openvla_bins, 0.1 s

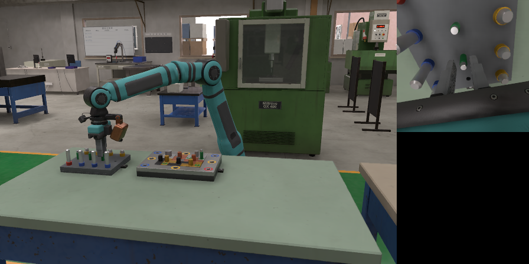R -388 82 1360, 1 97 26, 18 -26 95, 24. Camera 1331, -1 -97 -26

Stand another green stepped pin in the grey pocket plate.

128 129 128 128 128 128 57
